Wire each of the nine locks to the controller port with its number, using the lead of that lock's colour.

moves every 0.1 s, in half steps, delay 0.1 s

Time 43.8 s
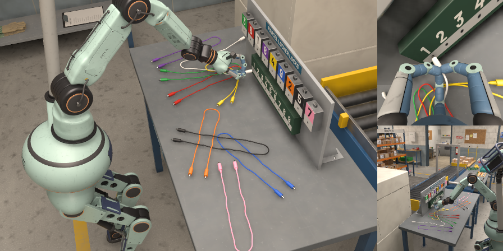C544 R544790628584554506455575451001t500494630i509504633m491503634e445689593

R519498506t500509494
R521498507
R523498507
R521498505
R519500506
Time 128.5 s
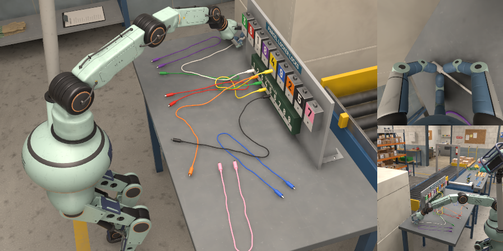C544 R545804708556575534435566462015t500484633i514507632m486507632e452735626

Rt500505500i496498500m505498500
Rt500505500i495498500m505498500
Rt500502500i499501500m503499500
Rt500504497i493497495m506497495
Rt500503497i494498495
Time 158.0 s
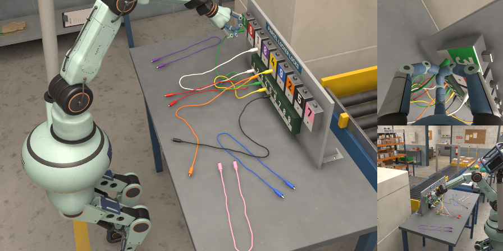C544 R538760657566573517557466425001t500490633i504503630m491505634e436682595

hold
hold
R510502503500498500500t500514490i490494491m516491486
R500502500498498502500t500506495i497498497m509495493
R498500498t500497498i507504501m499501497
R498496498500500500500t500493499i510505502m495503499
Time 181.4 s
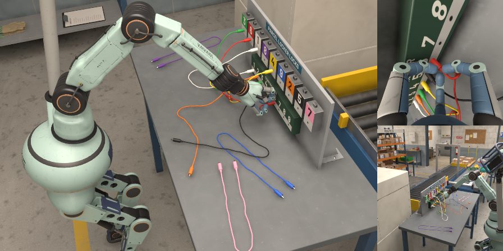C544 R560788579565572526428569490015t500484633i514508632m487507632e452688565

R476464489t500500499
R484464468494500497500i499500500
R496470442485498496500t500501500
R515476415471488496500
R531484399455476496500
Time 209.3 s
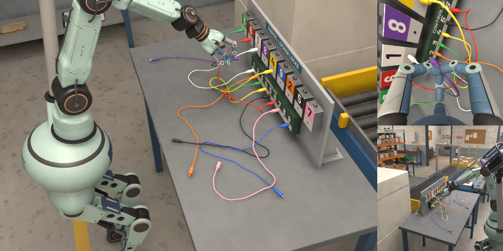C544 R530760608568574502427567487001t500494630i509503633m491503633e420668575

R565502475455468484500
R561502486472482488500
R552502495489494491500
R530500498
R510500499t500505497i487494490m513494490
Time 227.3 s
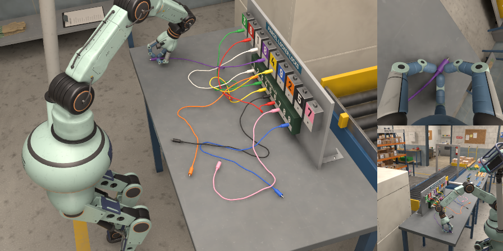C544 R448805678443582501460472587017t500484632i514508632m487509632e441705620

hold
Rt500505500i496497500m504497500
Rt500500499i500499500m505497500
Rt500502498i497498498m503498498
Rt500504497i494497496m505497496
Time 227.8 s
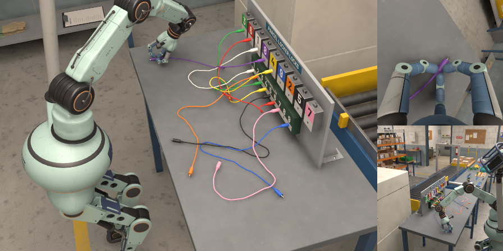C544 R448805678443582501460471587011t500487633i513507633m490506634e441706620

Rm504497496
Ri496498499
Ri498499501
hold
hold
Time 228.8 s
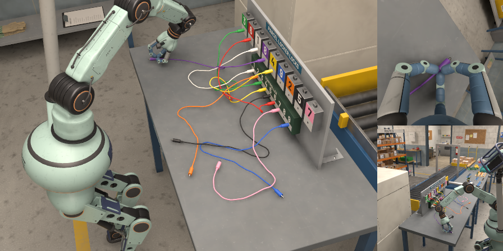C544 R448805678443582501460471587006t500488632i509505631m491505633e441706620

R511416478507504493500t500504498i498499500m504496496
R521394461509508491500i495498497m505497496
R531388443509518489500t500505497i495497496m506497495
R539394430506534485500t500506497i494497496m507496495
R546404419504548483500m508495494
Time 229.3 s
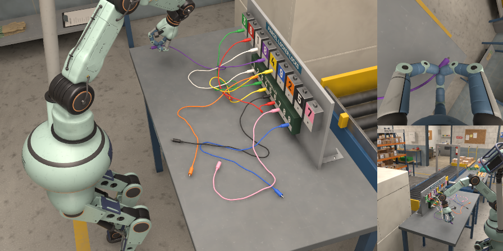C544 R453780669451586513467468589002t500490632i506503629m492506632e435688606

R551414413506560483500t500506496i496498498m508494494
R555426410506568485500t500507496i495497497m509493493
R556438408506570485500t500507495m510493492
R557450412506568487500t500508495i494497496m511492492
R557458412506570487500t500509494i493496495m512492490
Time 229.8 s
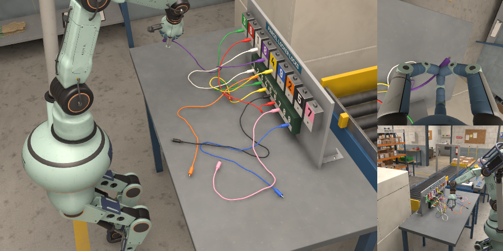C544 R468760645481590540518464591001t500490632i505503629m492506632e418668578

R559468412509572489500m512491490
R561474411511572491500t500510493i492495494m513491489
R565480411511572492500
R567486411511572492500t500511493i490494493m514490488
R571494410513570494500t500511492i490494492m515490487
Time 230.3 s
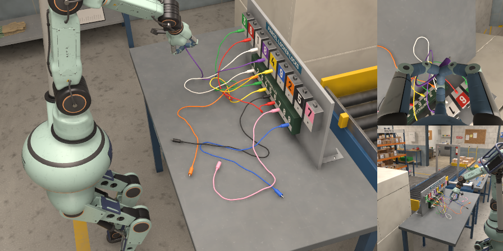C544 R486752622519585549567453558001t500491632i505503629m492506633e401662566

R575502408518570496500t500512491i489494491m516489486
R579510407518570498500
R581516409518568500500
R585526408520566501500
R587532408522564501500t500513491i489493491m516489485
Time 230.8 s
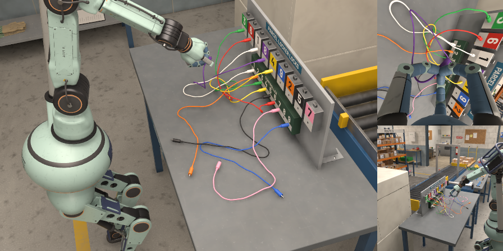C544 R510754594552576539584447491001t500491633i505503630m492506633e403663566

R589540412523560503500
R590546416523554503500
R590554420522550501500i488493490
R591558426522544501500m517488484
R592566431520538501500
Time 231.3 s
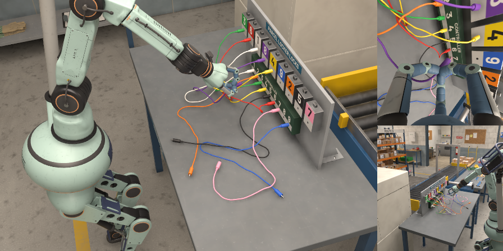C544 R531765572565571527571456445000t500491633i505503630m492506634e420667565

R593572437516532502500
R590574448510522501500
R586574461506512499500
R572566476502504500500
R557554490
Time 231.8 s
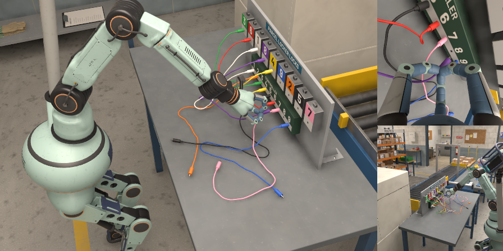C544 R555783557569570520558465426000t500491633i505503630m492506634e445682558

R536536501
R517516504t500511492i490494492m515489487
Rt500510492i491495493m514490488
R500500502t500509493i492495494m513491489
hold
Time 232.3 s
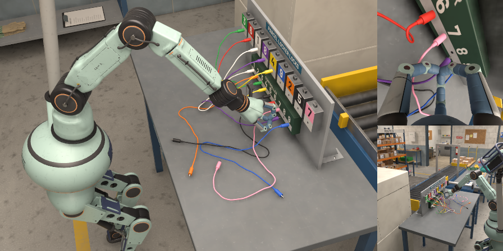C544 R561789556569570520558464427000t500491633i505503630m492506634e453689557

hold
hold
hold
hold
hold
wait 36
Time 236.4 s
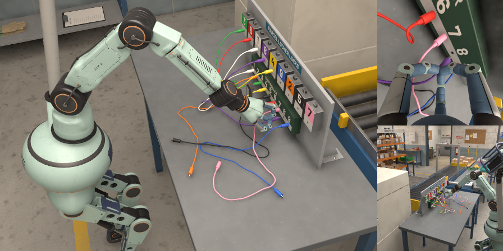C544 R561790556569570520558464427001t500491633i505503630m493506634e454690557

hold
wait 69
R503502504499504504500
R507502507497508508500
R511500509497508508500
R511498507497508506500
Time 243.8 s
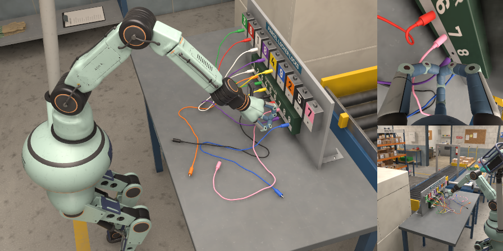C544 R561790557567572518557465426001t500491633i505503630m493506634e454690558

R508500503
R506500501
R508500503
R513500504
R515500504
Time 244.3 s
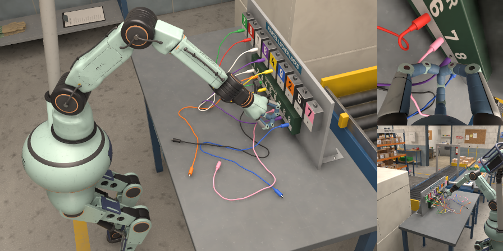C544 R564790558565574515556466424001t500491633i505503630m493506634e455691559

R519498506t500510493i491495493m513490488
R523498507t500512492i490494492m515489487
R525500509502500498500t500513491i489493491m517489485
R525502509i488493490m518489484
R525500507500500498500m518489484
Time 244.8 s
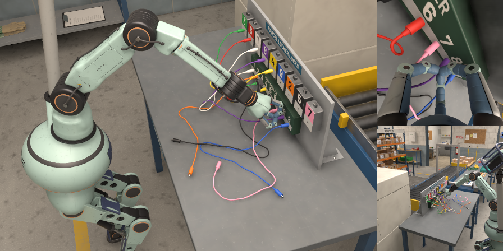C544 R567790559565574515556467424001t500490633i504502630m492506634e457693559

hold
hold
R510500503500502500500
R498500500500502502500t500510493i494497494m513493489
R496500501t500501497i503502499m503498495
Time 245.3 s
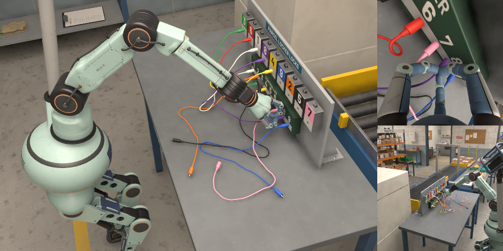C544 R567790559565575515555466424001t500489633i504502630m491505634e457693559

R498496500t500495499i509506502m495502498
R494486499t500494500i509506503m494503499
R488478498t500494501m494503500
R481470494500502498500t500497501m497502501
R473462491t500499500m499500500
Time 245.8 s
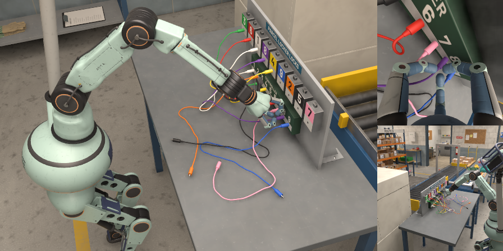C544 R565787559565575514555467424015t500484632i513508632m487508632e455690559

R456464488498502502500
R439468484495500507500
R419474480492494515500
R398478477489488526500
R386488475489486536500
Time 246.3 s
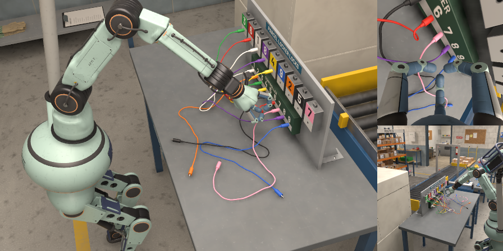C544 R551779555561578512557467425017t500483632i514508632m486508632e443680560

R384498475489484542500
R386506475492480547500
R386512475495478555500
R386520477500478559500
R388526478504478562500
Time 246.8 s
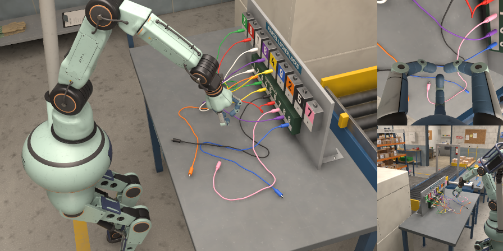C544 R519779549525596513578488439017t500483632i514508632m486508632e432673559

R394534480509478565500
R405542482513478565500
R420548486516482560500
R436550492517486554500
R457548498513492539500
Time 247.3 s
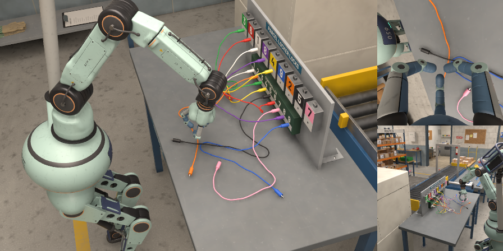C544 R489789544464591522580542458017t500483632i514508632m486508632e447684552

R472544500509496525500
R486526500504498512500
hold
hold
R500500502
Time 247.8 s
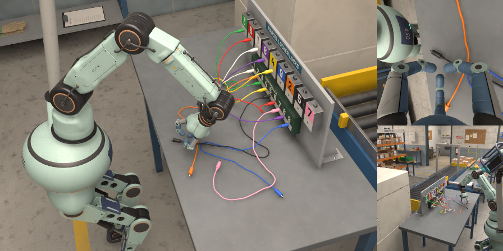C544 R483796544449582526574557463017t500483632i514508632m486508632e452689550

hold
hold
R486514514
R473528526502500502500
R473532524
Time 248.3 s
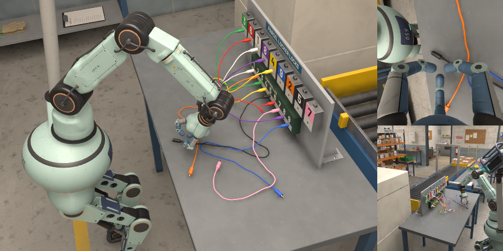C544 R481798546449582526574557463017t500483632i514508632m486508632e452689551

R482530516
R489524509
R495516505
R496510503
R498508500
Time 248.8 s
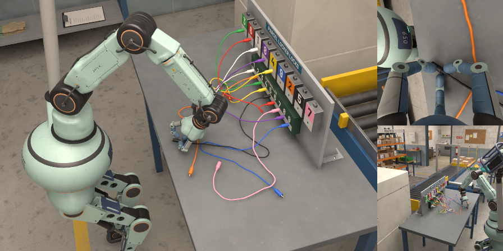C544 R478804549449582526573558464017t500483632i514508632m486508632e453690552

hold
R500502500
Rt500505500i496498500m504499500
hold
Rt500505500i496498500m504498500
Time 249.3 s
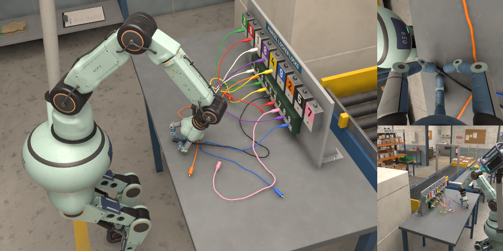C544 R477805549449582526573557464015t500484632i513507632m486507632e454690552

Rt500499500i496498500m500501500
Ri496498500
Ri496498500
Rt500503499i497499498m504498498
Rt500505498i496498496m506497497
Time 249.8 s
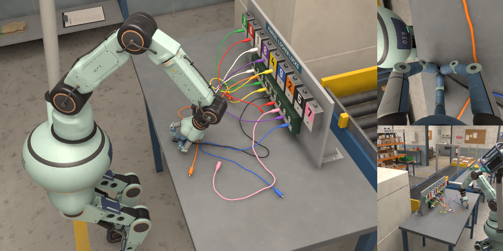C544 R477805549449582526573558464010t500485632i508504633m487507632e454690552

hold
Ri495498496m506497497
Ri494497495
Rm506497496
Ri493497494m507497496
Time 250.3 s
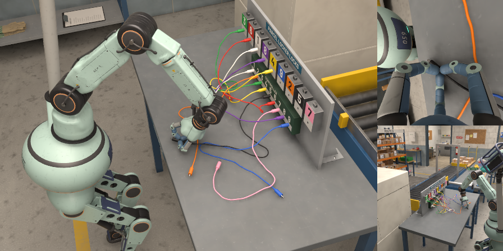C544 R477805550449582526573558464005t500489630i508504633m489506632e454690552

R502496500498500498500t500502500i492496493m508497495
R506470499493508493500
R514442496488520483500i490496492m509497494
R529426492481536476500t500505498i490496493m509495494
R545426490476552473500t500505498i489496493m510496493
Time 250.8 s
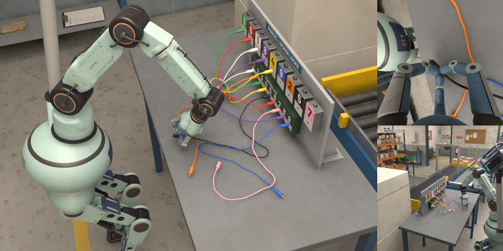C544 R480797549458587525573549452003t500491630i508502632m490504632e448685553

R557434488476562471500i489496492m511495493
R565444485480566472500t500506497i488495491m512495492
R570450483486568474500i487494490m513494491
R572456482493568475500t500507496i486494489m514494490
R575460484499570476500i485493488m514493489
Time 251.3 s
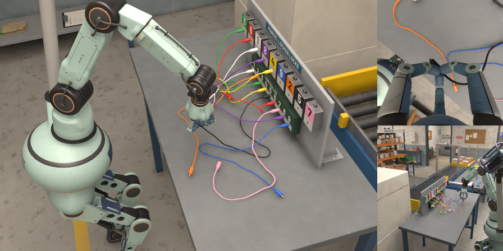C544 R498781545496598522539522411002t500492630i508503633m490504632e433674556

R579462484503570477500t500508495i484493487m515493488
R582464481507570479500i483492486m516492487
R583468483512568480500t500509494
R586470483517570480500
R586472483523568479500
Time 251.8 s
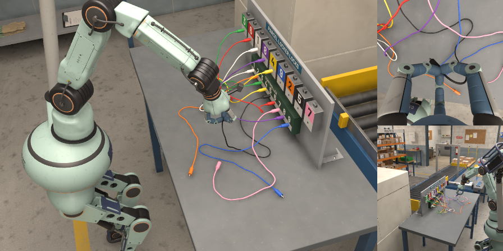C544 R520771540528594520481526405002t500493630i508503633m490504633e431672556

R588472482528566480500
R590474482532564482500
R592476482536562481500
R591480484538560483500
R587482489540554485500
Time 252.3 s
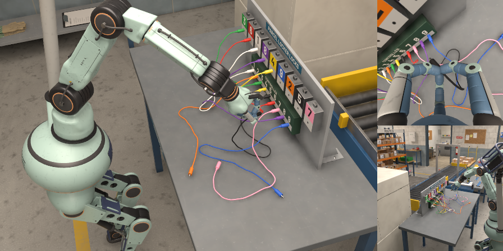C544 R546763535555581520439555443002t500493630i508503633m490504633e437676553

R578484494538546485500
R564490498529530488500
R550494499517516492500
R528498500507506495500
Rt500508495i484492487m515493488
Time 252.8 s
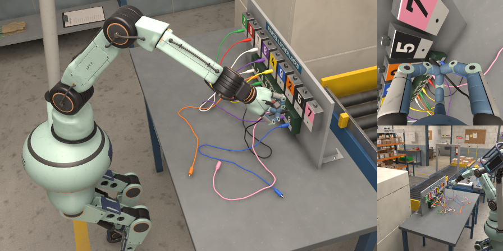C544 R564760534568570521433571480002t500493630i508503633m490504633e446683549

R500500502t500506497i487494490m513494491
hold
R500502502500502500500t500506496i486494490m513494490
R507504505500504500500
R515504510500506498500
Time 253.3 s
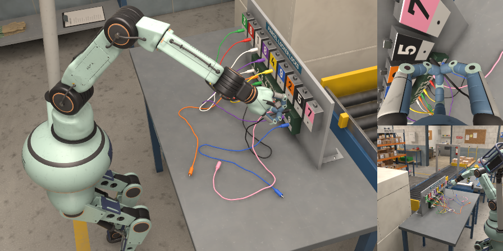C544 R564760534569570520433572481001t500493631i508503634m490504633e446683550

R521504509500506500500
R521502509500506500500
R517500506
R511500505
R511500505
